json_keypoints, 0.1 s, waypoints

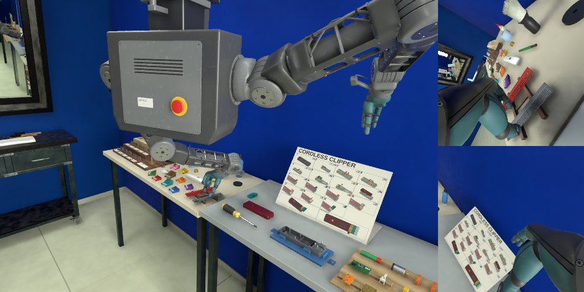R 392 -509 1337, 0 0 -100, 100 0 0, 96, tips 15 -12 123, 21 106 124, 4 106 125, -13 107 122. L 446 127 910, -36 25 -90, -53 -85 -2, 21, tips 15 -21 125, 15 -72 125, 6 -44 74, -10 -40 66. Base. Camera -644 -432 1534, 87 40 -30, 43 -90 3
{"right": {"points": [392.1, -508.9, 1456.7, 334.0, -508.8, 1336.8, 450.0, -508.8, 1336.7], "thumb": [14.9, -12.0, 123.1], "index": [21.1, 105.7, 124.2], "middle": [3.9, 106.3, 125.3], "ring": [-12.6, 106.7, 121.6]}, "left": {"points": [488.6, 97.8, 1017.8, 434.9, 109.9, 909.1, 456.9, 144.9, 910.1], "thumb": [14.9, -21.3, 124.7], "index": [15.2, -71.8, 125.1], "middle": [6.2, -43.5, 74.4], "ring": [-10.0, -40.4, 66.0]}, "base": [0.0, 0.0, 0.000]}

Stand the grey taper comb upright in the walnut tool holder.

{"right": {"points": [392.0, -509.0, 1456.6, 334.0, -509.0, 1336.6, 450.0, -508.9, 1336.6]}, "left": {"points": [495.1, 96.4, 1010.2, 441.9, 108.2, 901.3, 463.8, 142.8, 902.1], "thumb": [15.3, -20.9, 124.4], "index": [15.2, -71.3, 125.4], "middle": [6.1, -43.2, 73.5], "ring": [-10.0, -40.4, 65.3]}, "base": [0.0, 0.1, 0.000]}
